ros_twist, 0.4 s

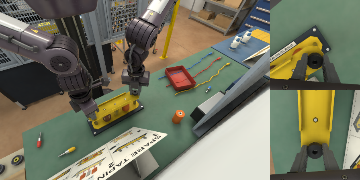R 461 -104 115, 0 0 -100, 99 11 0, 27. L 461 111 115, 0 0 -100, 63 77 0, 27. Base. Camera 760 -99 581, -52 36 -78, 54 84 3

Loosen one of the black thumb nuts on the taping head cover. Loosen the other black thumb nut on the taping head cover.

right_twist: {linear: {x: 0.000, y: -0.002, z: 0.000}, angular: {x: 0.00, y: 0.00, z: 0.86}}
right_gripper: {position: 0.038}
left_twist: {linear: {x: 0.000, y: 0.000, z: 0.000}, angular: {x: 0.00, y: 0.00, z: 0.86}}
left_gripper: {position: 0.038}
cmd_vel: {linear: {x: 0.000, y: 0.000}, angular: {z: 0.000}}
